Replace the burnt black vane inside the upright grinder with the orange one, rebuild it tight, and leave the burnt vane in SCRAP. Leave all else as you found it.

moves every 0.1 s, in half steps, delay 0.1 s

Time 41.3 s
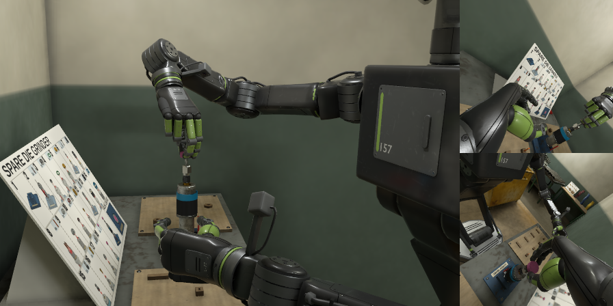C511 R475546472499600499559500420019t515528624i524562625m506562625r490542557l478542552e506525538 L480564410483500599599500517024t515481624i515426625m507457574r490460566l479461559e582571338

R503506501502484499500t500498500i500502500m500502500
Rt500497500i500504500m500504500
Rt500493500i500510500m500509500r500499502l500499501
Rt500493500i500510500m500510500r500499504l501498503
R504498499t500497500i500507500l500499502
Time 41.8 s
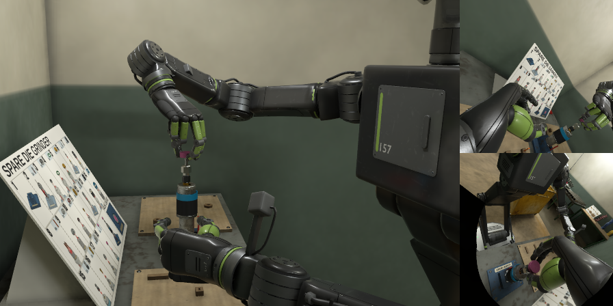C511 R475547472500600500576500435028t515523624i524567625m507566625r490542557l478541552e503526533 L480564410483500599599500517024t515481624i515426625m507457574r490460566l479461559e582571337

Ri500502500r500499506l501499506
R504498499500518500500
R503496501501560502500r500500504e527492547
R503496501501596502500m500500501
R503494503500608500500r500500501l500500501
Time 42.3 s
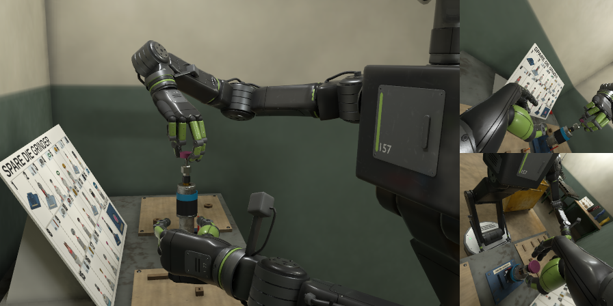C511 R475547472500600500561500421038t515520624i524573626m507574625r490540565l479539559e506525538 L480564410483500599599500517024t515481624i515426625m507457574r490460566l479461559e582571338

R504496500500610500500
R503494497501608502500
R503494497501604502500
R501494497499602503500
R502496499498600501500
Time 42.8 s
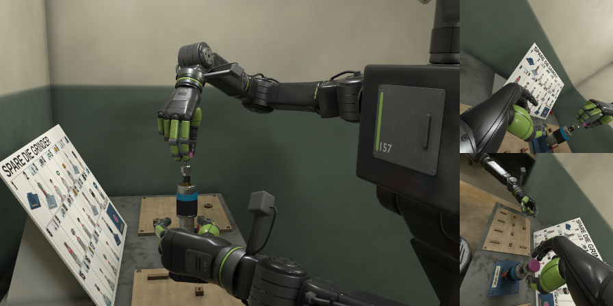C511 R475546472500600501465501406038t515520624i524573626m507574626r490540566l479539559e520522554 L480564410483500599599500517024t515481624i515426625m507457574r490460566l479461559e582571338

R504496499500600500500e491488495
R503494497501600502500
R501494497501604502500
R501496497502606499500
R503494497503572501500
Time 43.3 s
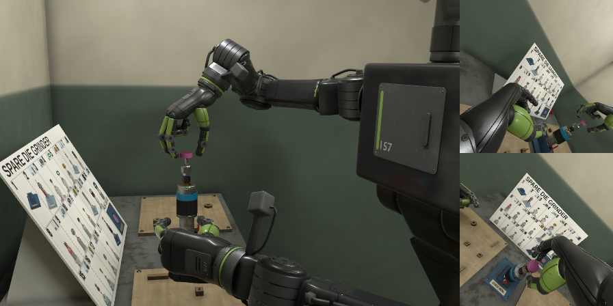C511 R475546472500600499403500475038t515520624i524573626m507574626r490540566l479539560e516520550 L480564410483500599599500517024t515481624i515426625m507457574r490460566l479461559e582571338

R504496499503528501500
hold
Rt500504500i500496500m500496500
Rt500505500i500494500m500494500
R501498497500500500500t500505500i500494500m500494500
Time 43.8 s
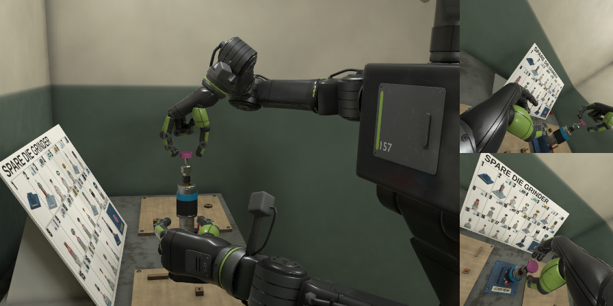C511 R475545472500600500400500508036t515521624i524572626m507573626r490540566l479539560e510520543 L480564410483500599599500517024t515481624i515426625m507457574r490460566l479461559e582570338

R501498497t500504500i500494500m500494500
Rt500504500i500494500m500494500
Rt500504500i500494500m500494500
Rt500499500i500499500m500494500
Rt500506498i499497498m500497498
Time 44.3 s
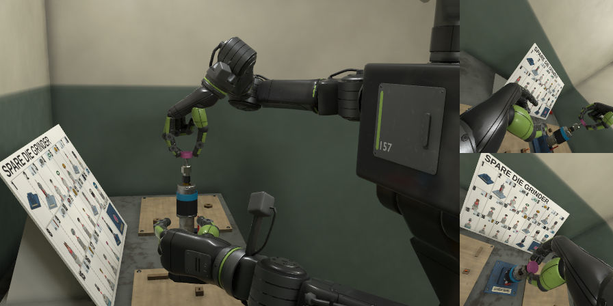C511 R475546472500600500400500508022t515526625i524564626m507564626r490540566l479539560e509520543 L480564410483500599599500517024t515481624i515426625m507457574r490460566l479461559e582570338

Rt501515496i499494498m499495497r500500497l500500498
R504500499t501518495i499493498m499495497l501500497
R504502499500496500500t501515496r500500497
R504502499500462500500r500500497l501501498
R503502501499418498500t501515496i498491497m500493497l501500498
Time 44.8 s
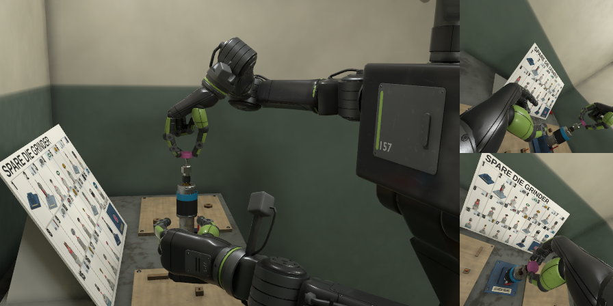C511 R475546472500600500400500507019t515528624i524563625m506563625r490540563l479539557e510520543 L480564410483500599599500517024t515481624i515426625m507457574r490460566l479461559e582570338

R503502503499398498500t501517495i498490497m500492497r500500497l500500498
R503502503497398499500t502519495i498489497m500491497l500500498
R502504499497400499500r500501497l500500498
R502504499498402501500t501519494l500501498e514502514
R502504499498402501500r500501498l500501498
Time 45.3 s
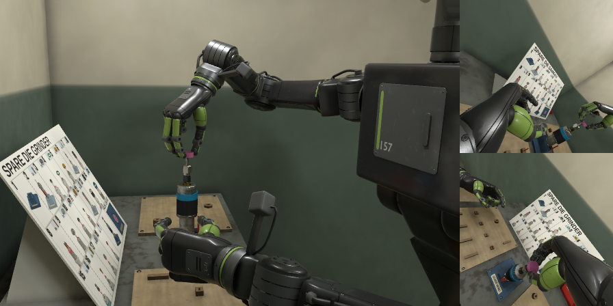C511 R475546472500600500430501428019t516528624i524563625m506562625r490540559l479540554e521521555 L480564410483500599599500517024t515481624i515426625m507457574r490460566l479461559e582570338

R503506501499400498500
R502506499499394498500
R502506499499392498500r500501499l500501499
R502508499499390498500e442512431
R503508501499388498500e444504423
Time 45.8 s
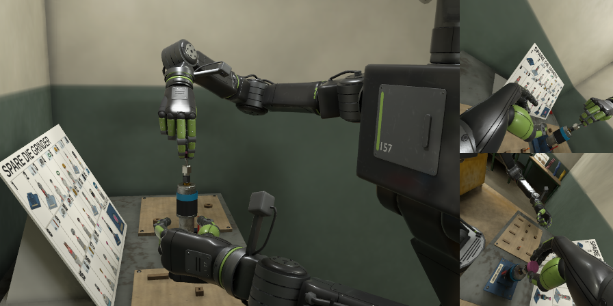C511 R475546472500600500519500402018t516529624i524563626m506562625r490541557l478541552e513524547 L480564410483500599599500517024t515481624i515426625m507457574r490460566l479461559e582571338

R504508500500402500500t500512497i499493498m500495498
R504508499502444499500t500503500i500498500m500499500
R503506501t500498500i500502500m500502500
Rt500497500i500504500m500504500
Rt500494500i500508500m500508500r500499501l500499501
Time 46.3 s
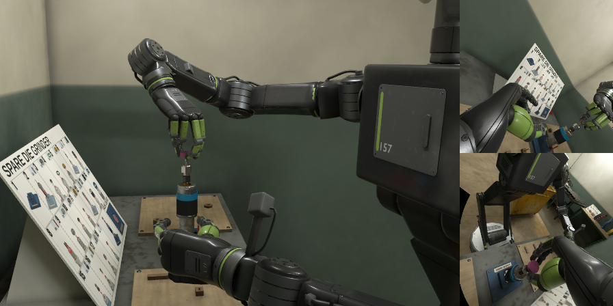C511 R475547472500600500576500435021t515527624i524564626m506563625r490542556l478542551e503524533 L480564410483500599599500517024t515481624i515426625m507457574r490460566l479461559e582571338

Rt500492500i500510500m500511500r500500504l500500503
Rt500495500i500506500m500507500r500499504l500499504
Rt500498500r500499507
Rm501500500l501498504
Rr500500504
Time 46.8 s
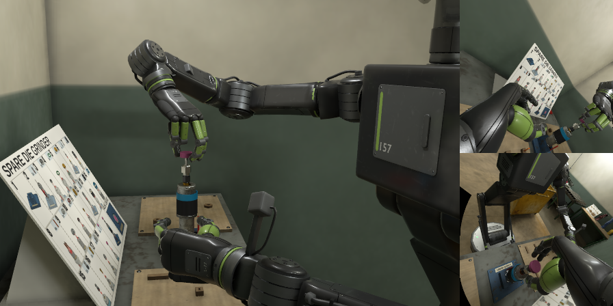C511 R475547472500600500576500435039t515520624i524574626m506574625r490540561l478541555e503524534 L480564410483500599599500517024t515481624i515426625m507457574r490460566l479461559e582571338

R504498499500512500500l501499503
R504498499500554500500r500500501
R503496501501594502500l500500502
R503494503501608502500r500500501l500500501
R503494501500610500500e559482571
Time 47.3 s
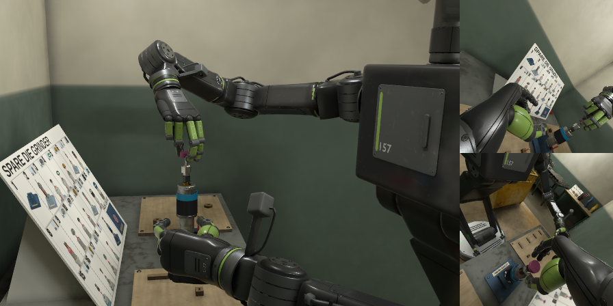C511 R475547472500600501546501411039t515520624i524574626m507573625r490540566l479539559e509525542 L480564410483500599599500517024t515481624i515426625m507457574r490460566l479461559e582571338

R502496499498608501500
R503496497499606503500
R503494497501600502500
R502494499501596502500
R502496499500596500500
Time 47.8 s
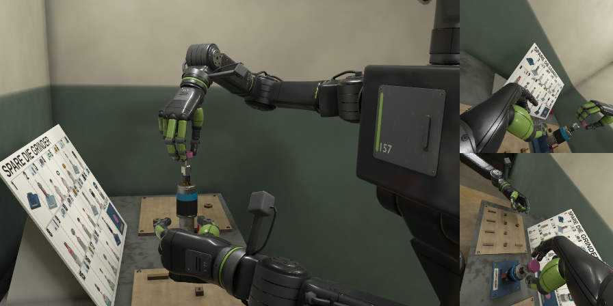C511 R475546472500600501450501414039t515520624i524574626m507573625r490540566l479539560e521521556 L480564410483500599599500517024t515481624i515426625m507457574r490460566l479461559e582571338

R503496497500598500500
R503494497501604502500
R501494497501608502500
R502494499501580502500
R504496499503536501500e474490472
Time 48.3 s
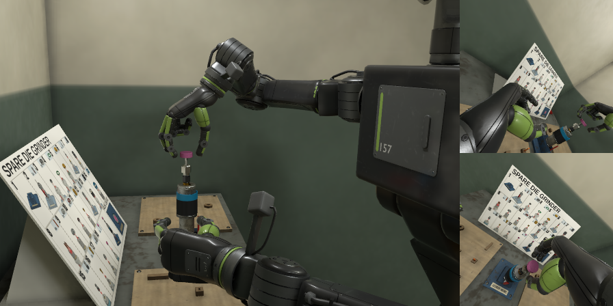C511 R475546472500600499400500492039t515520624i524574626m507573625r490540566l479539560e513520547 L480564410483500599599500517024t515481624i515426625m507457574r490460566l479461559e582571338

hold
hold
hold
hold
Rt500505500i500493500m500495500
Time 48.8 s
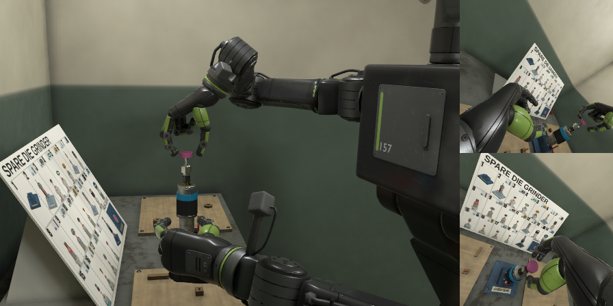C511 R475545472499600500400499508039t515520624i524574626m507573625r490540566l479539560e510518544 L480564410483500599599500517024t515481624i515426625m507457574r490460566l479461559e582571338

hold
Ri500493499m500495500
Rt500504500i499493499m500495500
Rt500504500m500495500
Rt500504500i500496500m500495500
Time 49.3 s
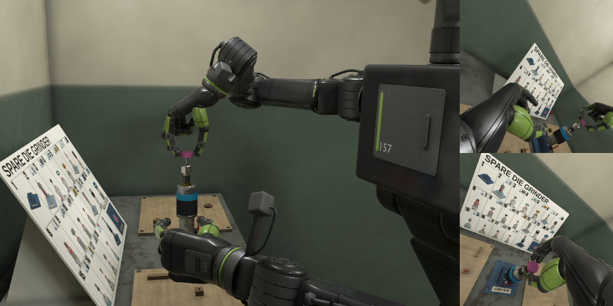C511 R475545472500600500400500508026t515525624i524565625m507567625r490540566l479539560e510518544 L480564410483500599599500517024t515481624i515426625m507457574r490460566l479461559e582571338

Rt500499500i500501500m500495500
Rm500495500
Rt500507499i499497499m500498499r500500499
R502502499t501516496i499493498m499497497r500500497l500500498
R502502499500490500500t501515497m499497498l501500497
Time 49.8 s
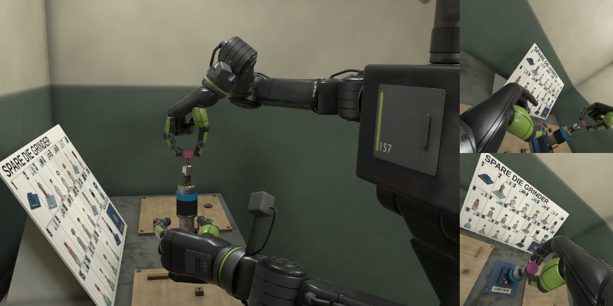C511 R475545472500600500400500508023t515525625i524563625m507562626r490540566l479539560e510518544 L480564410483500599599500517024t515481624i515426625m507457574r490460566l479461559e582571338

R504502500499448498500t501514497m500495498r500500497
R504502500499410498500t501514496i499492498m500493497r500500497l501501497
R503504503499398498500t501516495i499491498m500492497r500500497
R501504502498398501500t501519494i498490497m499491496r500500497l500500498
R500504500498400501500i498490497r500500497l500500498
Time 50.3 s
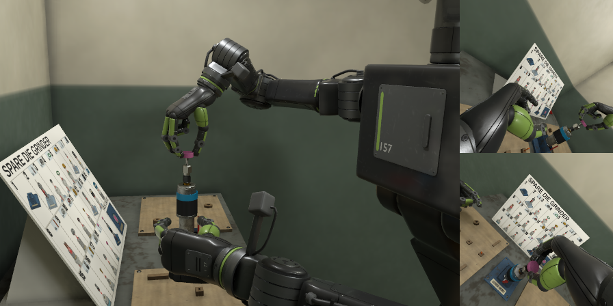C511 R475546472501600501411501454019t515528624i524563625m506563625r490540561l479540555e519520553 L480564410483500599599500517024t515481624i515426625m507457574r490460566l479461559e582571338

R502504499497402499500m500491497l500500498
R502504499497402499500r500501498l500501498
R503506501497398499500e469510471
R503506501499394498500
R502506499500392500500r499501499l500501499
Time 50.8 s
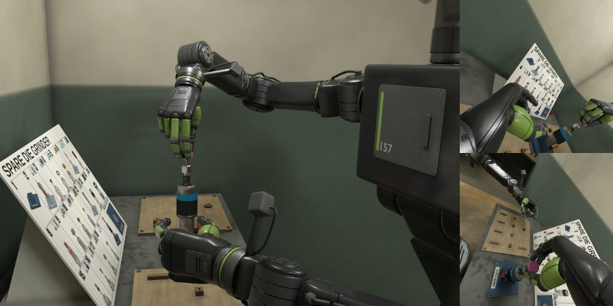C511 R475546472500600500485500401019t515529624i524563625m506563625r491541558l479541552e518522553 L480564410483500599599500517024t515481624i515426625m507457574r490460566l479461559e582571338

R502506499500390500500
R503508501499388498500e442502420
R504508500501414497500t501509498i499495499m500496499
R504506499502458499500t500499500i500499500m500499500r501500500l500499500
R503506501t500498500i500502500m500502500
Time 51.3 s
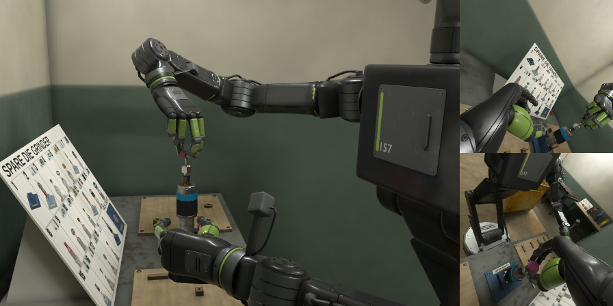C511 R475546472500600499573499431019t515528624i524563625m506563625r490542557l478542551e504523535 L480564410483500599599500517024t515481624i515426625m507457574r490460566l479461559e582571338

Rt500497500i500504500m500505500
Rt500493500i500510500m500510500r500499502l500500502
Rt500493500i500509500m500509500r500497503l501498503
Rt500496500i500506500r499499506l501499505
Rm500502500l500499503
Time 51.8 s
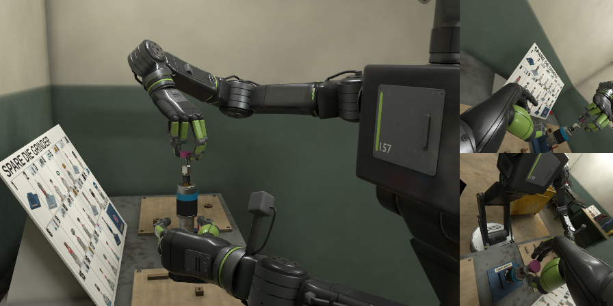C511 R475547472500600500576500435036t515521624i524572626m506572625r491540559l478540553e503524534 L480564410483500599599500517024t515481624i515426625m507457574r490460566l479461559e582571338

R504498499500524500500r500500503l500500502
R502498499501570502500r500500502l500500502
R503496501503600501500r500500502
R505494502500608500500
R504494500498610501500r500500502l500500502
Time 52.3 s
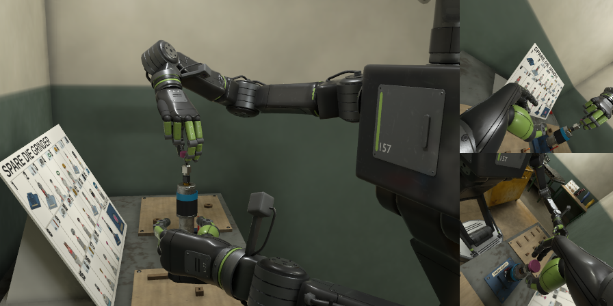C511 R475547472500600501540501409039t515520624i524574625m506574625r490540564l478539558e510524543 L480564410483500599599500517024t515481624i515426625m507457574r490460566l479461559e582571338

R502494499501608502500e552480555
R501494497501602502500
R503494497499598503500
R503496497498596501500
R503496497500598500500
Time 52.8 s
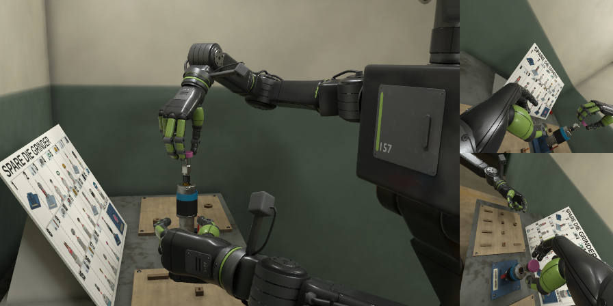C511 R475546472500600501445501416039t515520624i524574625m506574625r490540566l478539560e522520556 L480564410483500599599500517024t515481624i515426625m507457574r490460566l479461559e582571338

R503494497500600500500
R501494497501604502500
R502496499503604501500e437492435
R502496499503568501500
R504496499503524501500
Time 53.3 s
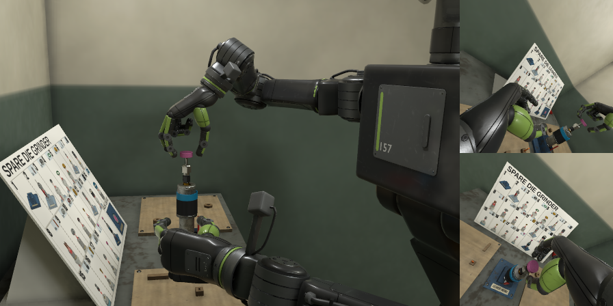C511 R475546472500600499400500497039t515520624i524574625m506574625r490540566l478539560e512519546 L480564410483500599599500517024t515481624i515426625m507457574r490460566l479461559e582571338

R504498500
Rt500504500i500495500m500496500
hold
R502498499500500500500t500504500i500494500m500496500
Rt500504500i500494500m500496500
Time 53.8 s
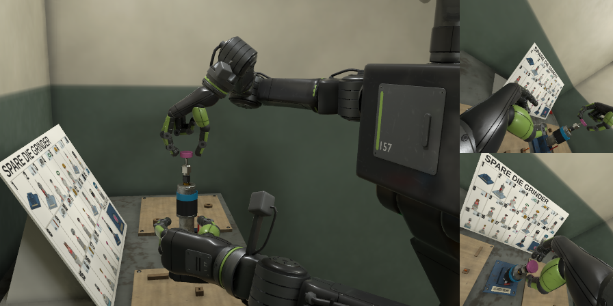C511 R475545472500600500400500508033t515523624i524570626m506571625r490540566l478539560e510518544 L480564410483500599599500517024t515481624i515426625m507457574r490460566l479461559e582571338

Ri500494500m500496500
R504498499t500504500i500494500m500496500
Rt500504500i500494500m500496500
Rt500499500i500499499m500496500
Rm500496500
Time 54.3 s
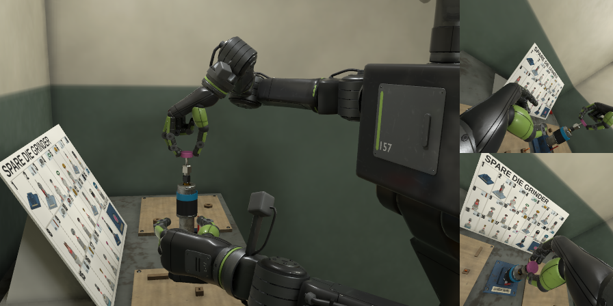C511 R475545472499600500400499508023t515526624i524563626m506565625r490540566l478539560e510518544 L480564410483500599599500517024t515481624i515426625m507457574r490460566l479461559e582571338

Ri499500499m500496500
Rm500495500
R502500499t500508498i499497499m500498499r500501499l501500499
R502502499500496500500t501516497i499494499m500497498r500500497l501500497
R504502500499458498500t501517496m500496497
